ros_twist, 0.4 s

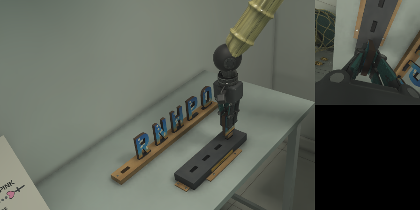R 629 -146 964, 0 0 -100, 87 -48 0, 11. Camera 532 886 1704, 26 -80 -54, -96 -24 -12

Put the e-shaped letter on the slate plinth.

twist: {linear: {x: -0.001, y: -0.001, z: -0.043}, angular: {x: 0.00, y: 0.00, z: 0.00}}
gripper: {position: 0.000}
